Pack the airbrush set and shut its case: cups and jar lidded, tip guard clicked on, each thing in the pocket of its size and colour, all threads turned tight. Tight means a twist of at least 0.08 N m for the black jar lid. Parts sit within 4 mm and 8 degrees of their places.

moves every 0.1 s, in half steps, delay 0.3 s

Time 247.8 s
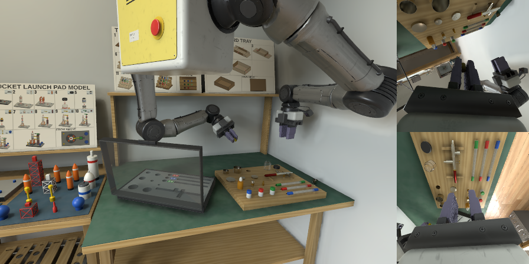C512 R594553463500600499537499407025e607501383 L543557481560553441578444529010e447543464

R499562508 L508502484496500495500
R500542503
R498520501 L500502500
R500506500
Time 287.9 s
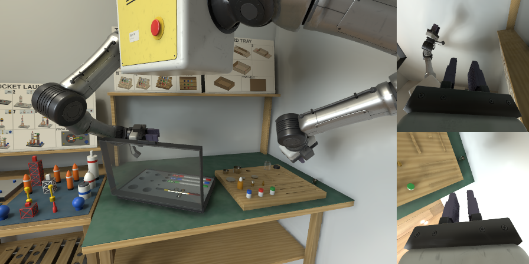C512 R591554418557560556573431500019e614483343 L457551470600500500500461592026e402512399

hold
R500496500 L500496500
R500482500e500482500 L500482500e500482500
R500466500e501464502 L500464500e500464500
R500456500e500454500 L500454500e500456500
R500454500e500456497 L500454500e500456500
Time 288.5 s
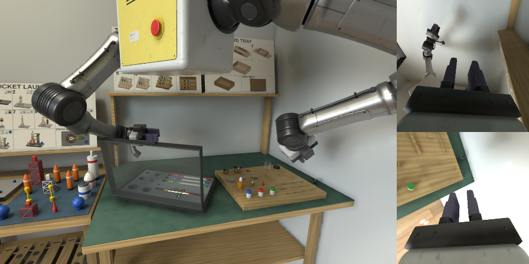C512 R591554418557560556573431500019e614483343 L458550470600500500500461592026e402512399

R500460500e500458500 L500460500e501460502
R500474500e500470503 L500474500e501470502
Re501486502
hold
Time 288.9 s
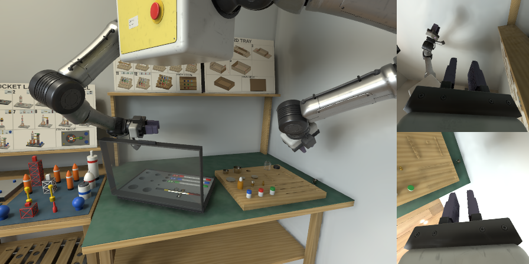C512 R591544418557560556573431500019e614474343 L457540470600500500500461592026e402503398

hold
hold
hold
B499501502
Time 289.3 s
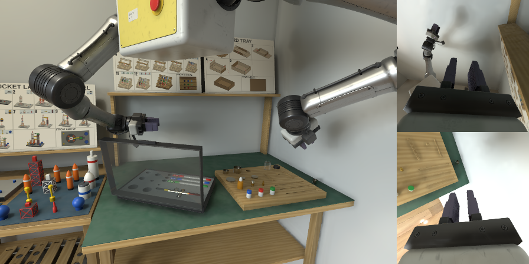C512 R591542418557560556573431500019e614471343 L458539470600500500500461592026e403500399

B498501509
B496502520
B495503533
B492505545
B490506555
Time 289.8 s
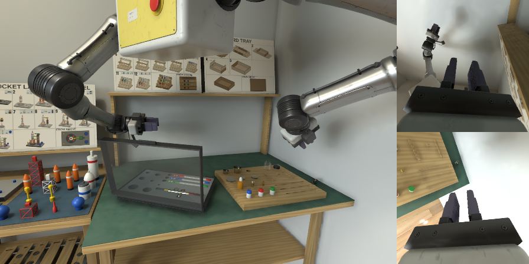C512 R590542419556560557573431501019e614470344 L456538470600500501499461592026e402500398

B489508563
B489509570
B488510574
B488511577
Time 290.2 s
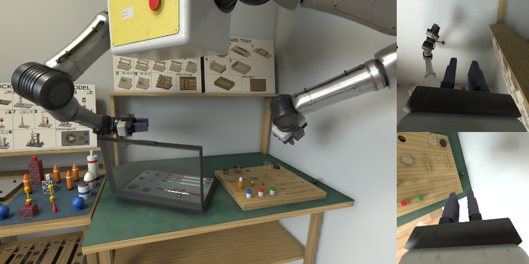C512 R584542431549560563572431510019e617470361 L445538465599500514487461591026e400500387

B489512578
B490512576
B491512573
B492512567
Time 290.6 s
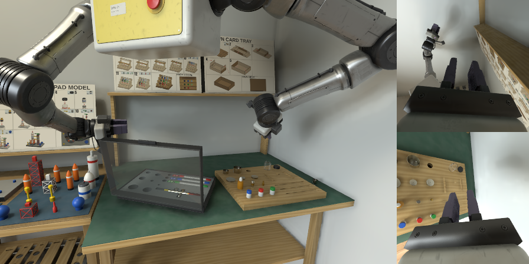C512 R569542452534560572568431525019e616470390 L426538455594500535468461586026e399500369

B494511560
B495509551
B496507541
B498505529
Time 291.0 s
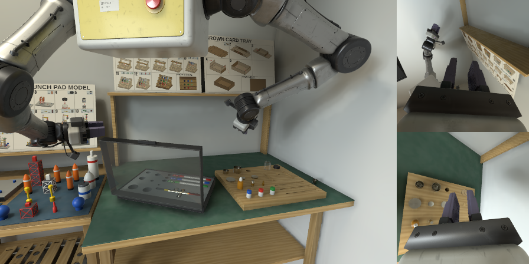C512 R549542471517560578561431540019e609470421 L409538442584500554450461577026e402500352

B499503517
hold
hold
hold
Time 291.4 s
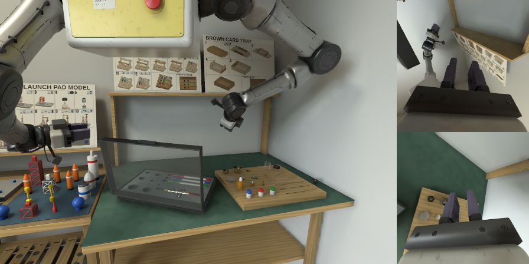C512 R536542480507560579556431547019e602470438 L400538433576500565440461570026e405500343

hold
hold
R515486506498506507525
R534472514492512516500
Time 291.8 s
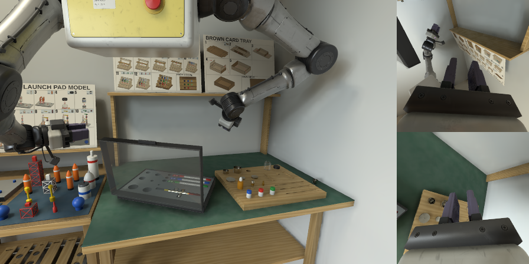C512 R535542481506560580555431548019e601470439 L400538433576500565440461570026e405500343

R568470528483526534500
R597476539476542547500
R616484547471554553500
R621492547469560555500
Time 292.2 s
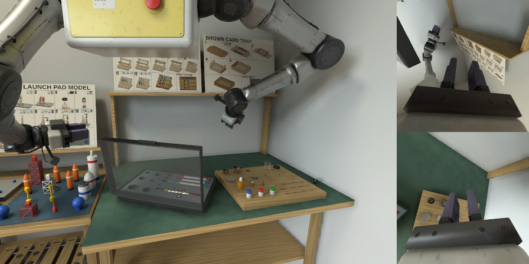C512 R540538483506564576564439547019e604466436 L400538433576500565440461570026e405500343

R620500546471562551500e516450465
R619510541470564546500
R617530538469568542500
R613552528468572538500
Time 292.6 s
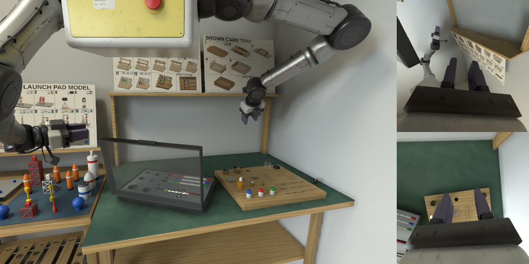C512 R565536492505581558595478522044e611452422 L400538433576500565440461570026e405500343

R596578516468574533500
R579602504467576529500
R557620491467576523500e468550579
R535626480468576518500
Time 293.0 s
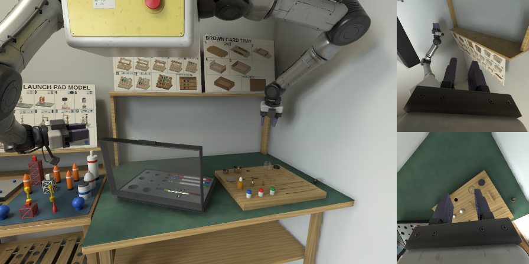C512 R589544500503593536596508472044e611448423 L400538433576500565440461570026e405499343

R520616477470568511500
R511600479472558507500
R504572486481540502500
R501548492490520500500
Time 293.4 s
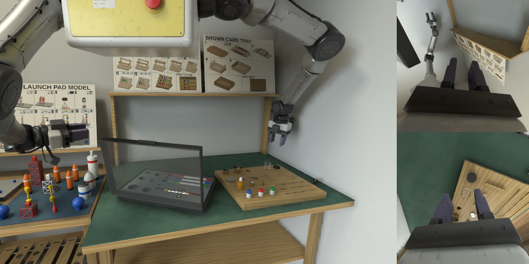C512 R600569498501599512564509424044e605458438 L400538433576500565440461570026e405499343

R502526496497508500500
hold
hold
hold
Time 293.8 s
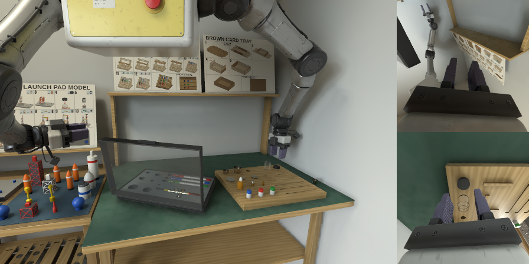C512 R602583495500600500543500410044e597471446 L400538433576500565440461570026e405499343

R500516500
R500532500
R499548498
R500554500
R500548500
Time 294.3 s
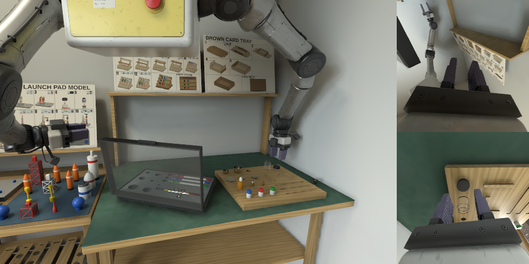C512 R602585496500600500543500410044e596473446 L400538433576500565440461570026e405499343

R500532500
R502514499
R500504500
hold
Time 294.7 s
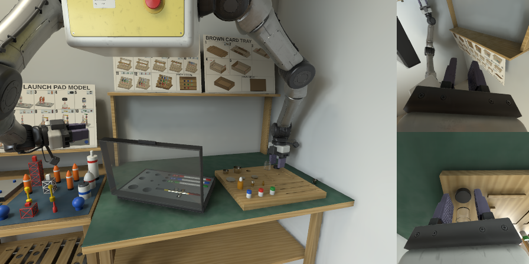C512 R601595496500600500543500410044e589483448 L400538433576500565440461570026e405499343

R500500500500500500479
hold
hold
hold
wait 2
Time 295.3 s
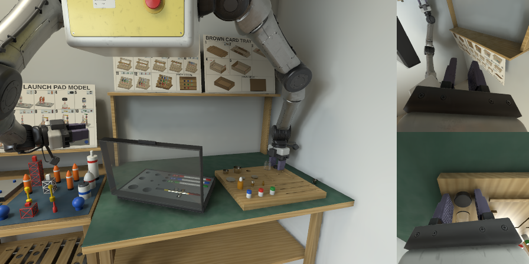C512 R602597495500600500543500410044e588485448 L400538433576500565440461570026e405499343

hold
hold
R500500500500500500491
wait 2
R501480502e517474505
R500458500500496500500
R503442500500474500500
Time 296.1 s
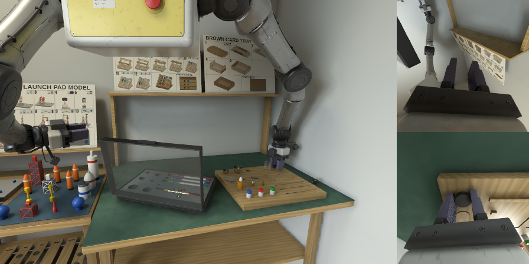C512 R602597495500600500543500410031e588485448 L400538433576500565440461570026e405499343

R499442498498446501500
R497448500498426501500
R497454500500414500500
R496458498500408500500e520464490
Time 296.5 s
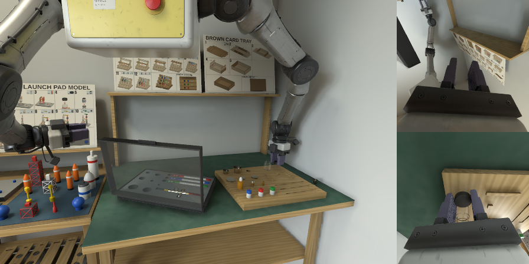C512 R602590495500600501550500413031e593477448 L400538433576500565440461570026e405500343

R494458499500408500500
R490458500500408500500
R483462498500408500500
R473468495500408500500e512476493
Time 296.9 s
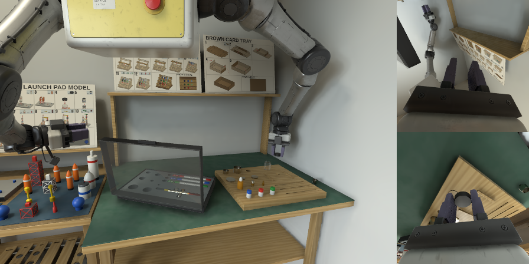C512 R601579495500600500591500458031e599469444 L400538433576500565440461570026e405500343

R468478495500408500500e507478499
R464490493500408500500
R460502491498408501500
R461514490498408501500
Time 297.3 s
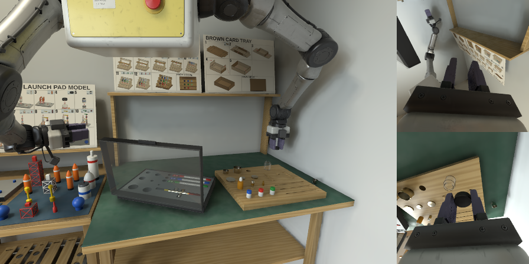C512 R597571495500600501597500525031e603463442 L400538433576500565440461570026e405500343

R468522492500412500500
R479526493500422500500e490510516
R489528496500434500500e488510517
R496522501500454500500
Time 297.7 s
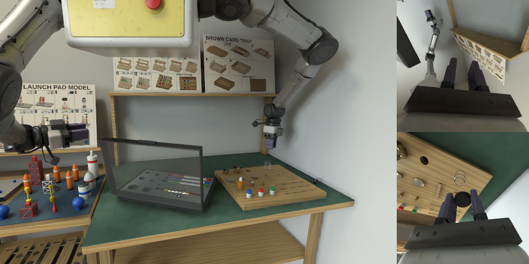C512 R589571493499600500558500581031e602462442 L400538433576500565440461570026e405499343

R499518498500474500500
R500510500502488499500
hold
hold
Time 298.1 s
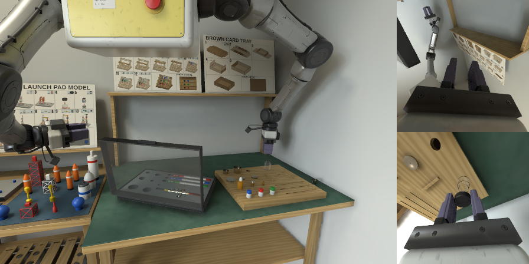C512 R586576492500600499514501599031e600464445 L400538433576500565440461570026e405499343

R507516499499500486500
R513530497496500472500
R507538499498500478500
R504538499
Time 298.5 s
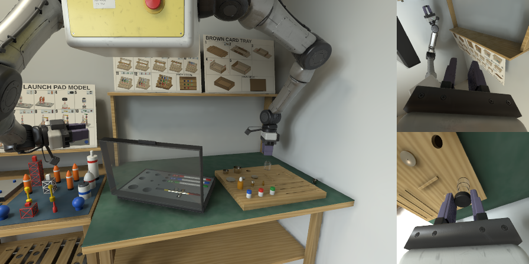C512 R586578492500600500508500600031e600465446 L400538433576500565440461570026e405499343

R503528500
R498514501
R503504500
R507502499498500501500
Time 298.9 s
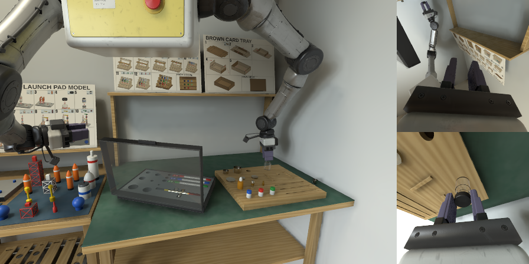C512 R588585492514599499508500600031e595470450 L400538433576500565440461570026e405499343

R506502498500500510500
R502504499502500519500
R502504499502500519500
R498504501501500514500
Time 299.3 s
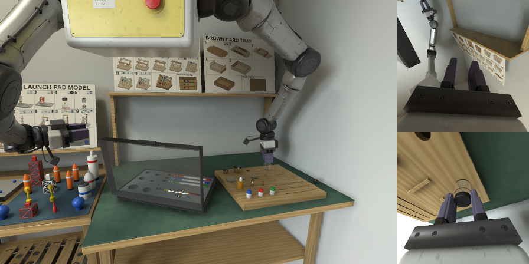C512 R589587492513599499508500600031e594472450 L400538433576500565440461570026e405499343

R498504501501500507500
R500506500
hold
R498504501500500500500
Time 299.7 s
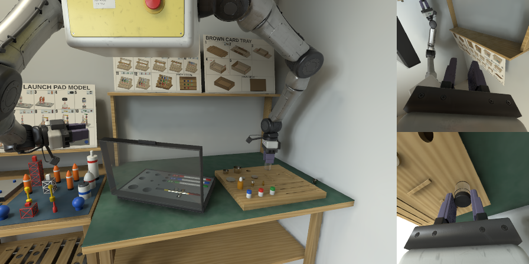C512 R589588492501600500508500600031e595473448 L400538433576500565440461570026e405499343

hold
hold
R497506500500546500500e497500505
R497506500500590500500
R497506500500608500500
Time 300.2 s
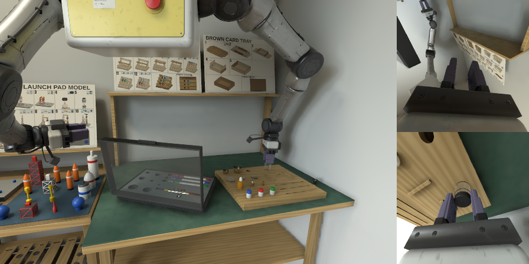C512 R589588492500600500508501600031e595473448 L400538433576500565440461570026e405499343

R497506500500612500500e497502502
R497506500500612500500
R497506500500612500500
R497506500500612500500
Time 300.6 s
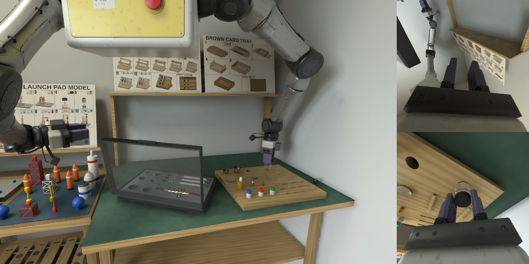C512 R589588492500600500565501576031e595473448 L400538433576500565440461570026e405500343

R497506500500610500500e497502502
R497506500500610500500
R497506500500612500500
R497506500500612500500
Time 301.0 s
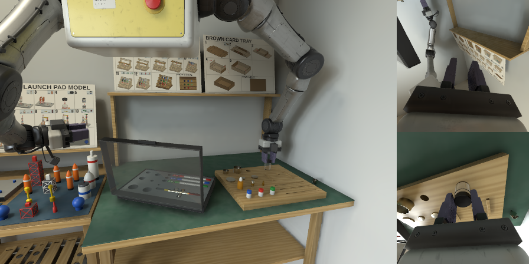C512 R589588492499600500600501504031e595474447 L400538433576500565440461570026e405499343

R497506500500612500500e497504502
R499506498499612498500
R499506498499610498500
R499506498500610500500e498504501
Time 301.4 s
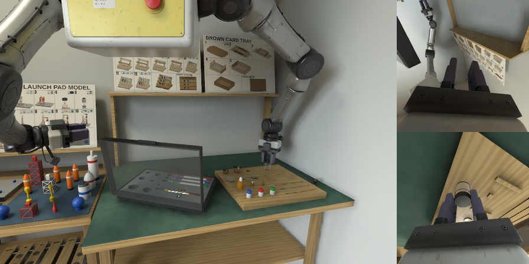C512 R589588492499600500571500430031e595474447 L400538433576500565440461570026e405499343

R499506498500604500500
R499506498499566498500
R499506498500526500500
R499504498500506500500
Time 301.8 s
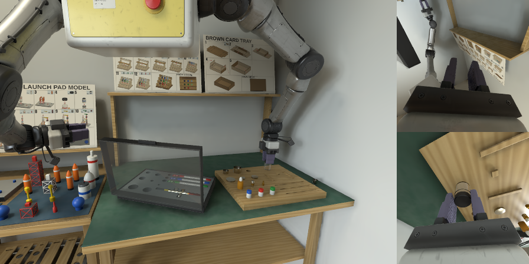C512 R589588492499600500498500400031e595474447 L400538433576500565440461570026e405500343

hold
hold
R499484498 L496488511498500497521
R494460499498496501500 L489478529490502490500
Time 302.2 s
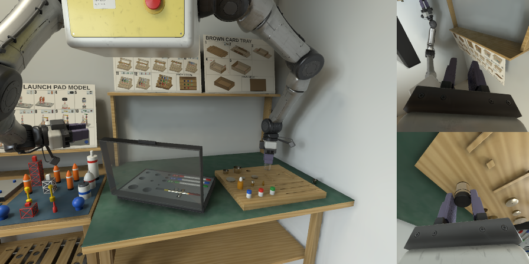C512 R589588492500600500478500402031e595474447 L400538433576500565440461570026e405500343

R482438506497482510500 L481490560471508477500
R463430514495464519500 L479508590453512463500
R442442520492446529500 L499516605440514456500
R427462524493434536500 L532516602433516454500
